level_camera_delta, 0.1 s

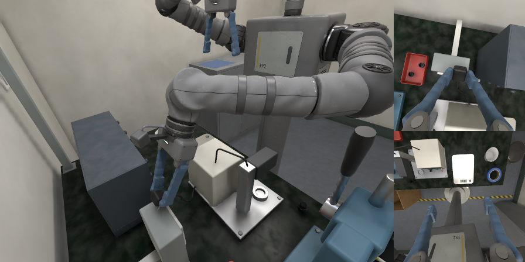R 76 114 698, 0 100 0, -68 0 74, 124. L -111 357 284, -34 91 -25, -59 0 81, 35. Camera 553, -4 54 84, 100 7 0

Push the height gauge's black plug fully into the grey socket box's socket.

R500500500 L503508502502500495497
